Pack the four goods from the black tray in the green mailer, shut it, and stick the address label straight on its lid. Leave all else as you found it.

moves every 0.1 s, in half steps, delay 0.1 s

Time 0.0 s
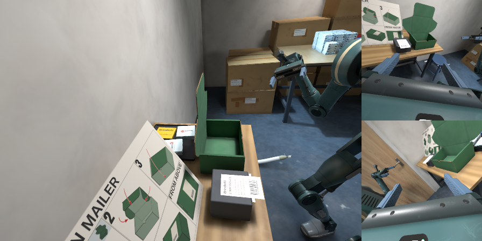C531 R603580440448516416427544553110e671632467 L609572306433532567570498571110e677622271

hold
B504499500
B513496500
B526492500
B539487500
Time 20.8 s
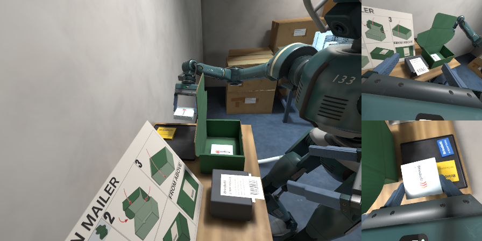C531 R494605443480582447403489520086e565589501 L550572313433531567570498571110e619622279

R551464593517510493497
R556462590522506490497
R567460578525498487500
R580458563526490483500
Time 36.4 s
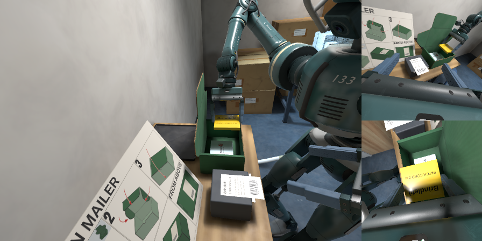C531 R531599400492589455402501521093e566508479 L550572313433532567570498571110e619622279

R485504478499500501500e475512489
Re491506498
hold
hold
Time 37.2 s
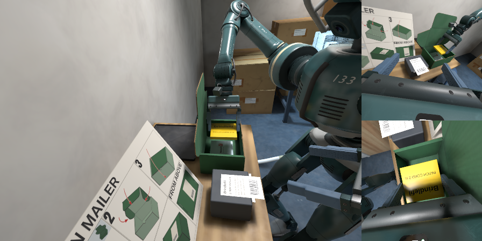C531 R527603394491589455402500520093e557513475 L550572313433532567570498571110e619622279

R492554491e461538490
R497546492e468530491
R498536496e478522494
R501528499500500500511e486518495
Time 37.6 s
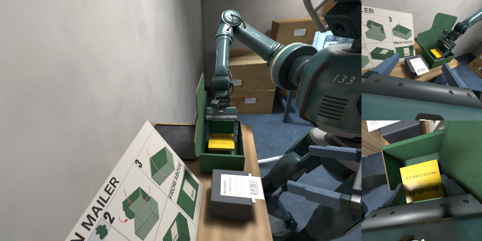C531 R525615391491589455402500520093e549520473 L550572313433532567570498571110e619622279

R500514500
hold
hold
hold
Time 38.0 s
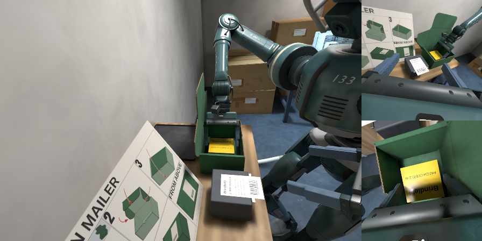C531 R525618391491589455402500520104e547523472 L550572313433532567570498571110e619622279

hold
R500482500e507506517
R503462503500500500493e515510535
R511434515e534500552
R520416531500500500488e554494566
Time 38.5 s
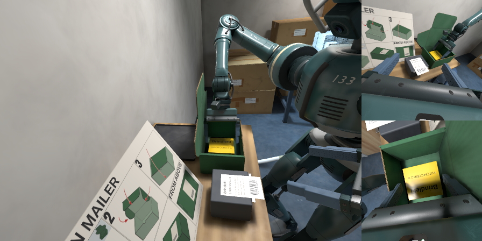C531 R525613392491589455402500520098e548524476 L550572313433532567570498571110e619622279

R529426558
R533450583501498501494
R532474600
R529488609500498500494
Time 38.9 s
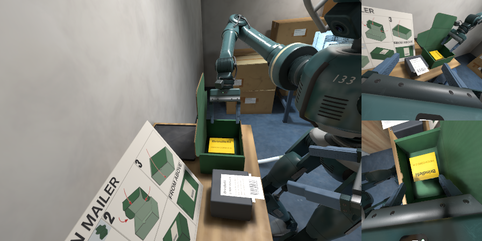C531 R531599405491589455402500520085e562525493 L550572313433531567570498571110e619622279

R529494612500498500500
R529496612500498500495
R526496606503496500500
R522498599503496500497e566688519
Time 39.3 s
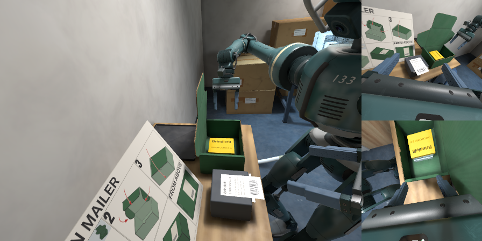C531 R537598428491588454402500518074e582550514 L550572313433531567570498571110e619622279

R510498603e555656495
R498498613
R484498614
R470496609
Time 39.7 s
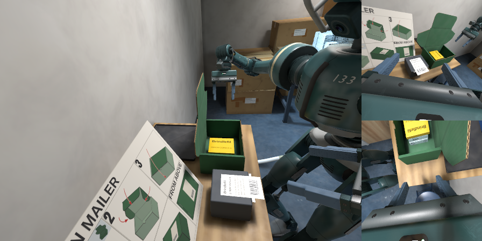C531 R538597450492588454401500517071e594583514 L550572313433531567570498571110e619622279

R470496588
R476498564e504490504
R487498536e503484505
hold
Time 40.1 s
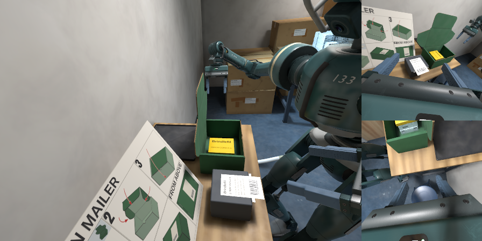C531 R534596465493589454401501516071e597588513 L550572313433532567570498571110e619622279

hold
hold
hold
R497502500
R492502501499500501500
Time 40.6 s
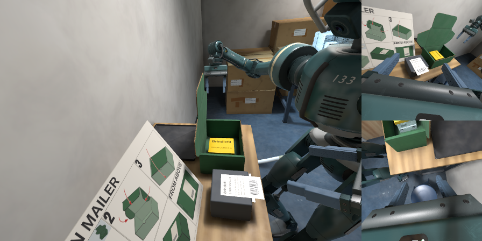C531 R533596467493589455401501517071e597586514 L550572313433532567570498571110e619622279

R483502501496500502500e487504497
R475502502494500500500e483508495
R467504501493500499500e476508494
R463506499492500501500e471506493
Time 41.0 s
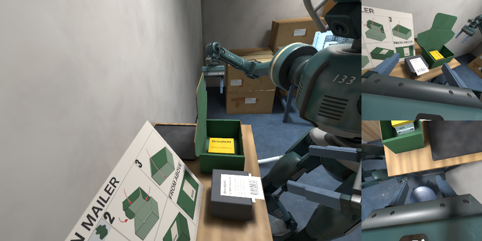C531 R529597467493588452401501517071e595587513 L550572313433532567570498571110e619622279

R457508500492500501500e471506493
R452508500493502502500e467502492
R448506502493502502500e464500492
R446508503e460498491
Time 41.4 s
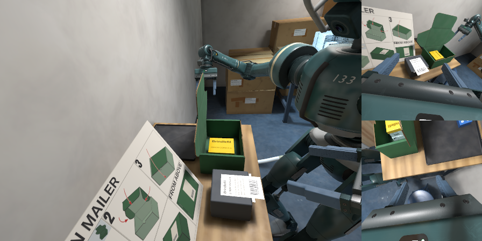C531 R520599467492585448401502517071e589588512 L550572313433532567570498571110e619622279

R445508505496500502500e458496490
R445506505e463492491
R448506505499502501500e467490492
R451506507500504500500e467488492
